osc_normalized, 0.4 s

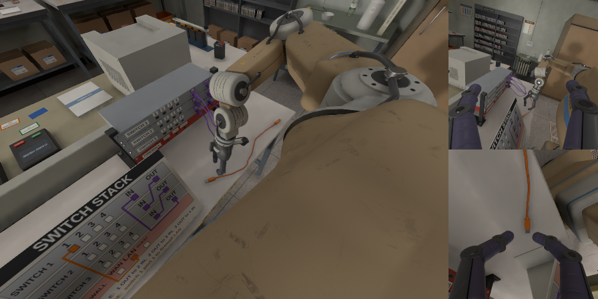R 263 -252 893, 10 17 -98, -83 56 1, 28, tips 0 -22 146, 0 22 146. L 318 181 1325, 20 -98 -7, -93 -21 30, 126, tips 0 75 146, 0 -74 147. Base. Head -50 56. Camera 63 -53 1414, 36 -43 -83, -77 -64 0

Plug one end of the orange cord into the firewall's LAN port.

[-0.036, 0.066, -0.177, 0.346, -0.217, 0.123, 0.55, 0.000, 0.000, 0.000, 0.000, 0.000, 0.000, -0.006, -0.010, 0.002, 0.000, 0.000, 0.000, -1.00, 0.000, 0.000, 0.000, 0.000, 0.000, 0.000, 0.000, 0.000, 0.000, 0.000, 0.000]
